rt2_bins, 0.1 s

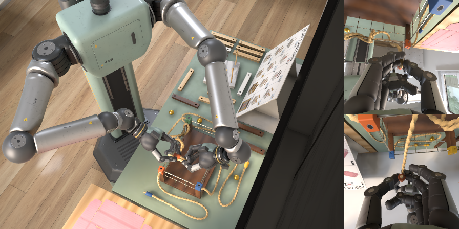R 536 -31 205, 74 42 -53, -50 87 0, 11, tips 0 -15 144, 23 24 147, 0 14 148, -23 -21 97. L 574 -6 203, -58 -50 -65, 64 -77 3, 4, tips 0 12 145, 23 -1 142, 0 -10 146, -23 22 98. Base. Camera 1058 -305 1442, -46 25 -85, 55 83 -6

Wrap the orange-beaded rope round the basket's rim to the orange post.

0 128 128 128 128 128 128 255 128 123 129 128 128 128 128 134 129 128 128 128 128 128 128 128 128 128 255 128 128 128 128 128 128 128 128 128 128 128 128 128 128 128
